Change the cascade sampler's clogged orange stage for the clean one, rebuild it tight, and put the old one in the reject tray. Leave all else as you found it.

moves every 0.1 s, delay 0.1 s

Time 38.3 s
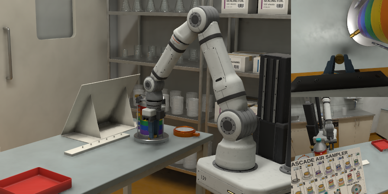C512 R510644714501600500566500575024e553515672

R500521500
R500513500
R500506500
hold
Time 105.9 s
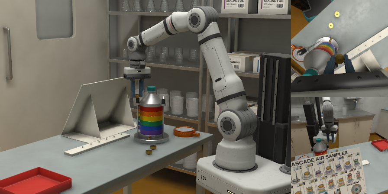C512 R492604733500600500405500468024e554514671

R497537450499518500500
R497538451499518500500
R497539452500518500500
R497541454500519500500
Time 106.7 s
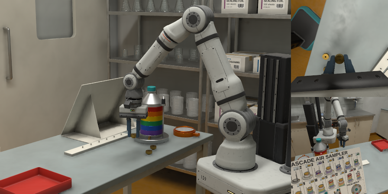C512 R489638693500600500402500520024e547514661

R499536492
R500525499499501500500
R501515500
R501506500
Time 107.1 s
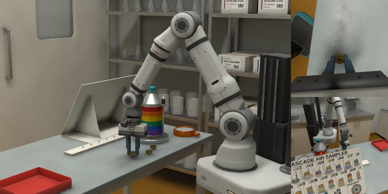C512 R489654687500600500404501528024e537519664

R500502500
hold
hold
R500500500
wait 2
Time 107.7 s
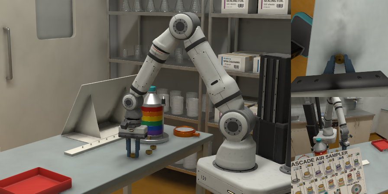C512 R489655687500600500404500529024e537519664

hold
R500500500500500500512
hold
hold
hold
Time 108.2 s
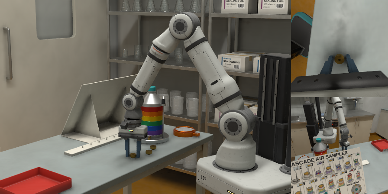C512 R489655687500600500404500529036e537519664

R500496500
R500488500
R502476503500503500500
R506463510500512500500
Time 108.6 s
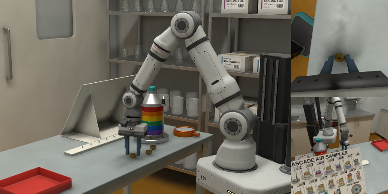C512 R489651687500600500404501529036e538519663

R512455519500521500497
R517454527500531500500
R520456532500537500500
R521457534500539499500
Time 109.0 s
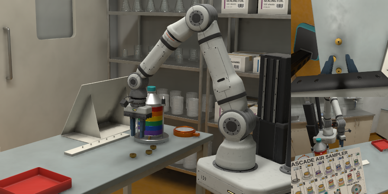C512 R494633696500600500421500561033e552512660

R521456534500539499500
R521457535500539499500
R521458536500540499500
R522460537500540499500
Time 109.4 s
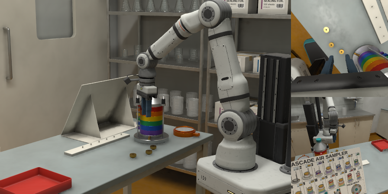C512 R503614711500600500467500594033e563508658

R524464539500541499500
R526468542500542500500
R526475544500541500500
R525483542500537499500
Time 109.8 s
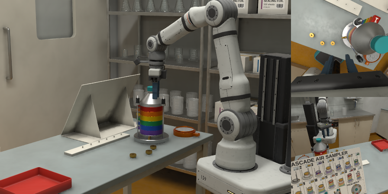C512 R514599728499600500528500596033e569508659

R521493535500529499500
R513504523500518499500
R506510511501509500500
R502507504501503500500
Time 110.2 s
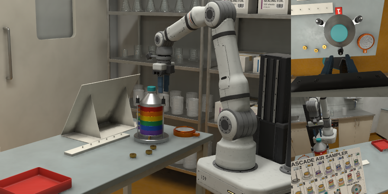C512 R521598740500600499561501579033e569509666

hold
hold
hold
R499510499500500500497
R499520499
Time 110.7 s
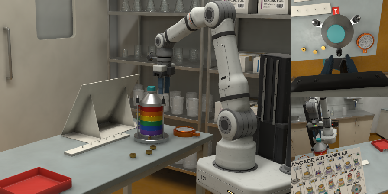C512 R522599741500600500562500579033e568509666

R499523500
R500519500
R500511500
R500505500
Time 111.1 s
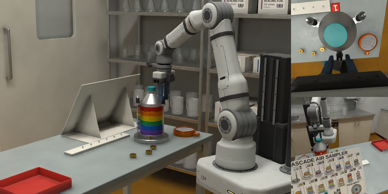C512 R522607741500600500562500579033e567510669

hold
R500499500500500500481
R500499500
hold
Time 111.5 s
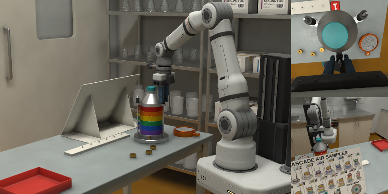C512 R522609741500600500562500579021e566510669

hold
hold
R500500500500500500493
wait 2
R500490500
R500479500
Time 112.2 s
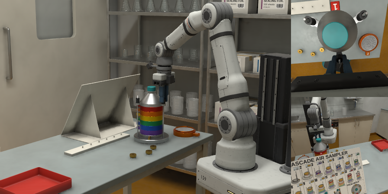C512 R522608741500600500562500579016e567510669

R501470500
R503470500500501500500
R512486503500506500500
R522507506500511500500
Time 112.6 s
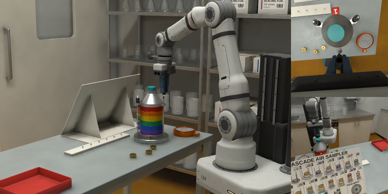C512 R523597741500600500563500578016e569509666

R531527509500516500500
R535540509500519499500
R536547509500520499500
R533550509500520500500
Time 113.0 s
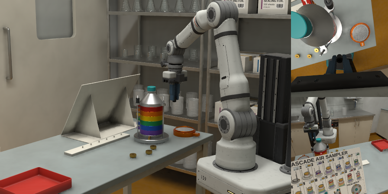C512 R536609744500600500580500560016e571509668

R529552508500520500500
R523555506500520499500
R515557504500519499500
R508557502501516500500
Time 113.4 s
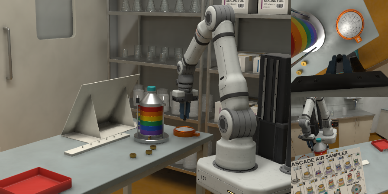C512 R547632747500600499594500534016e571513678

R503548500501510500500
R500536500
R500523500
R500514500
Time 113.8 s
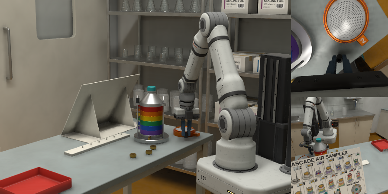C512 R548651747500600500597500523016e567519691

R500506500
hold
hold
R500501500500500500514
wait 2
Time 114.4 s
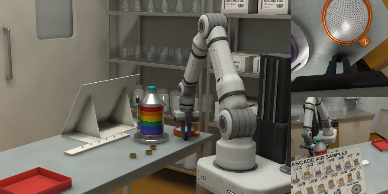C512 R548653747500600500597500523016e567521693

hold
hold
hold
R500494500
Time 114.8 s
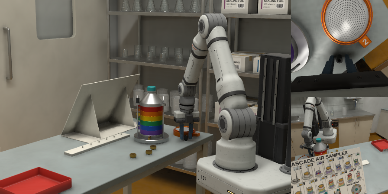C512 R548654747500600500597500523030e567521693

R500484500
R498470502500501500500
R494457506500502500500
R490450512500504500504
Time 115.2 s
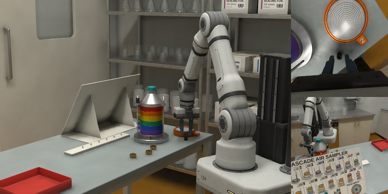C512 R548647748500600500597500522030e568518689

R487448517499507500500
R484448520499508500500
R482448521500508500500
R479449521500509500500
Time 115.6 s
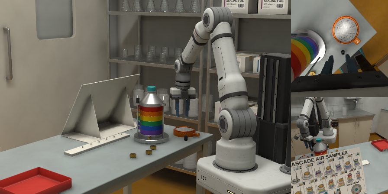C512 R543625754500600500599500514034e569514682

R475451521500509500500
R467456520499509500500
R459463517499510500500
R454473514500510500500
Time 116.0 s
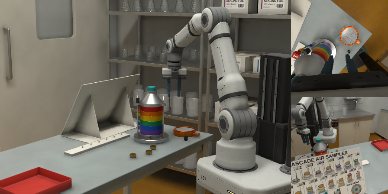C512 R532604763500600500600500500034e567515682

R452483510500509500500
R460495506500507501500
R474507503
R488510501
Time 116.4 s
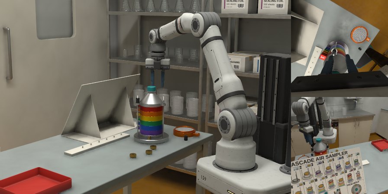C512 R514596768501600500599499487034e558520688

R496505500500501500500
hold
R500500500
hold
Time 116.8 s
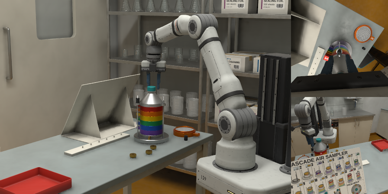C512 R511599768500600500599500485034e556521689

R500506500500500500496
R500515500
R500521500
R500522500
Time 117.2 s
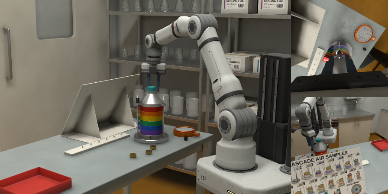C512 R511603768500600500599499485030e556522690

R500516500
hold
hold
R500500500500500500481
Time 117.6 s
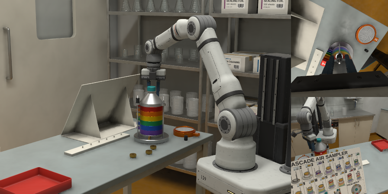C512 R511609768500600500599500486030e555523691

R500500500
hold
hold
hold
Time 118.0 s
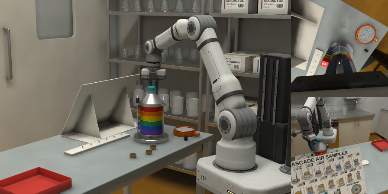C512 R511609768500600500599500486016e555523691

hold
R500500500500500500494
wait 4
R500489500
R500477499
R501468499
R503467497500498500500
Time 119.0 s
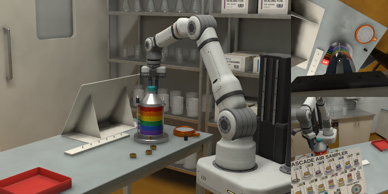C512 R511604768500600500599500485016e556522690

R512473488500493500500
R523483478500488500500
R532492465500483500500
R535498455500479500500
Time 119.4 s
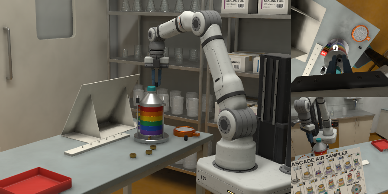C512 R516593763500600500600500495016e560517683

R529504447500477500500
R521512446500475500500
R510528452500474499500
R503543460500474499500
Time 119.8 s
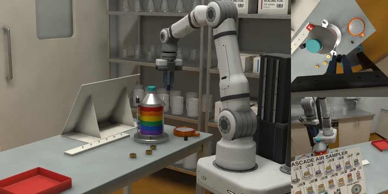C512 R528595742500600501596500528016e571508664

R498553468499475500500
R496557473499476500500
R494558477500477500500
R494558479500478500500
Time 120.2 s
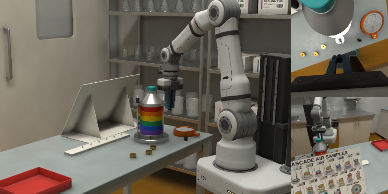C512 R528616728500600500579500562016e571508662

R494558481500479501500
R495557483500482501500
R497549489501488500500
R499539496
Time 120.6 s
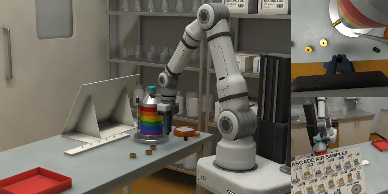C512 R525641719500600500556500583016e562512671

R500526499500499500500
R500515500
R500506500
hold
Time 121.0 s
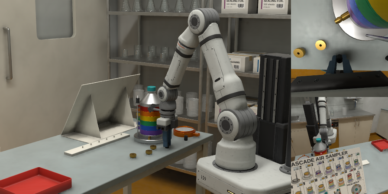C512 R525653718500600500552500585016e556516678

hold
R500500500
hold
hold
hold
R500500500500500500515
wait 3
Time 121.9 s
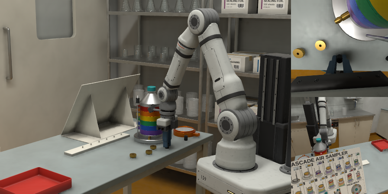C512 R525653718500600500552500585016e556516678

hold
hold
R500496500
R500487500
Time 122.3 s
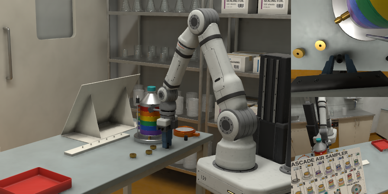C512 R525653718500600500552500585031e556516678

R499474500500499500500
R496460498500495500500
R491449497500489500504
R487444496500484500500
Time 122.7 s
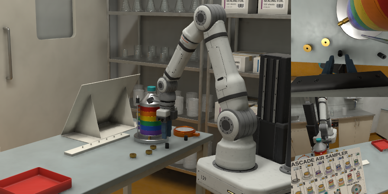C512 R524640718500600500548500588031e561512671

R483444498500481500500
R479445503500478500500
R475448511499476500500
R471453520499475500500
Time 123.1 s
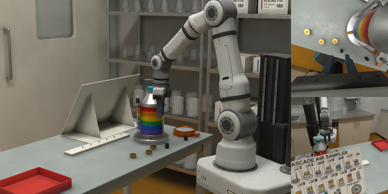C512 R516616718500600501521499598035e568508659

R469460528500475500500
R467468535500475500500
R466476540500477500500
R467484543500479500500
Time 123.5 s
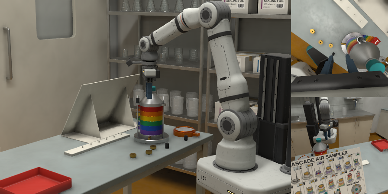C512 R503600730500600500484500599035e563509664

R472492539500483500500
R481502527500489501500
R490508515500494501500
R496506506
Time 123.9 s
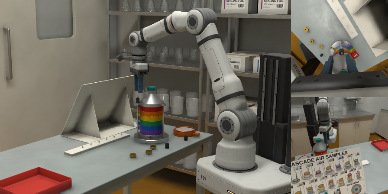C512 R493598744500600499464501593035e553516676

hold
R500500500
hold
R500504500500500500496
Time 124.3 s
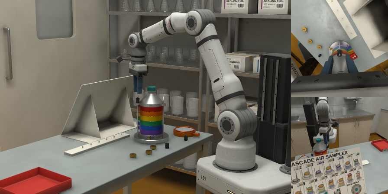C512 R492599745500600500463500593035e552517677

R500513500
R500521500
R500522500
R500518500
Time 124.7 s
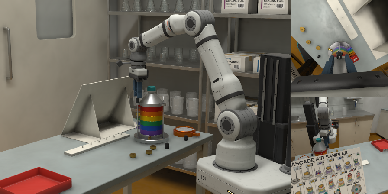C512 R492605745500600500463500593031e551518678

R500509500
hold
hold
R500500500500500500481
hold
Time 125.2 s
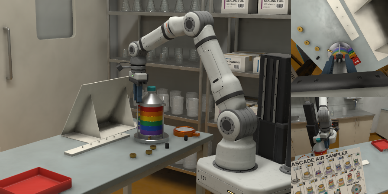C512 R492609745500600500463500593031e551518679

hold
hold
R500499500500500500493
hold
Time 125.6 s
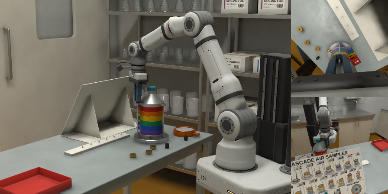C512 R492609745500600500463500593016e551518679

R500500500501500500493
hold
R500500500500500500500
hold
hold
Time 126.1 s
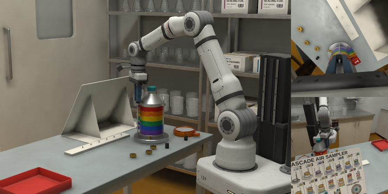C512 R492609745500600500463500593016e551518679

R500489499
R500478499
R500470499
R498471498500503500500
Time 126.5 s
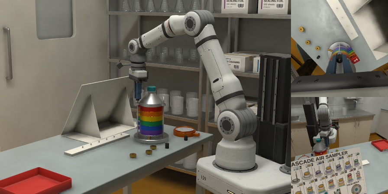C512 R492604745500600500463500593016e551517678

R490486490500513500500
R482506481499524500500
R475525473499533499500
R471536469499538499500
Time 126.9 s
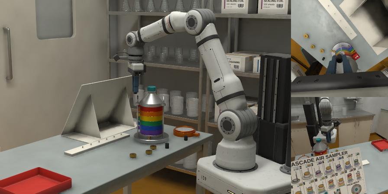C512 R488598741500600500480500598016e551517676

R469541467500541500500
R469542467500542501500
R469541467500542501500
R469541466499542500500
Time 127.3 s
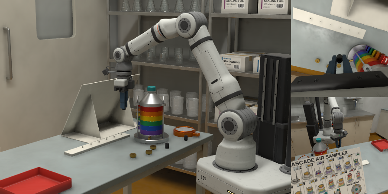C512 R476615727500600500538499593016e543519674

R469541466499542500500
R469541467500541500500
R471542470500539500500
R475544473500534501500
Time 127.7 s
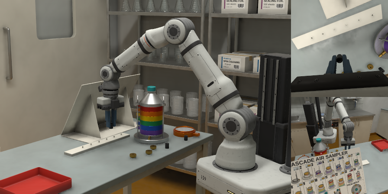C512 R462633713501600500584499554016e531526672

R485541483500522501500
R495534493
R499524500499502501500
R500515501
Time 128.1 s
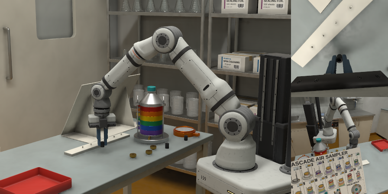C512 R455650705500600501597500524016e521533672

R500506501500500500500
hold
hold
R500500500500500500514
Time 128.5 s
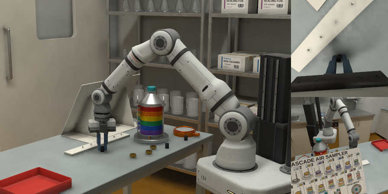C512 R455654705500600500597500523016e520535674

hold
hold
hold
R500498500
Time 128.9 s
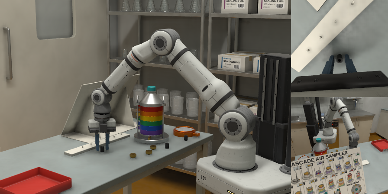C512 R455654705500600500597500523030e519535674

R500489500
R501478501500502500500
R506465505500509500500
R513456511500518500529
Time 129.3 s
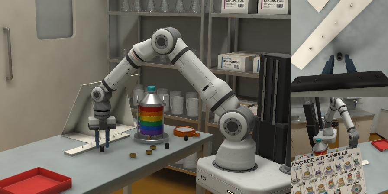C512 R455649705500600500598500522030e521533673

R521453517500529500500
R526454522500538500500
R528455525500543499500
R529456525499544499500
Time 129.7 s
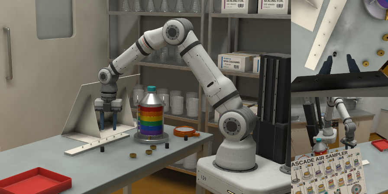C512 R463630712499600500598501483045e533524671

R529456525499543500500
R529456525500543500500
R530456526500544499500
R530458526500544499500
